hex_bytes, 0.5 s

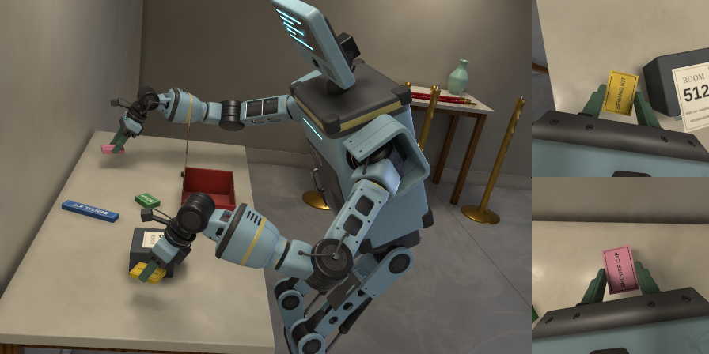R -425 751 1741, -48 86 -19, -37 0 93, 49. L -162 748 1040, -46 88 13, 28 0 96, 49. Base. Camera 1627, 6 41 91, 99 -15 0

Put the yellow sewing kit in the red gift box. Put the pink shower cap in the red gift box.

800800800800800800972824C3F55A8527EF700970800800800
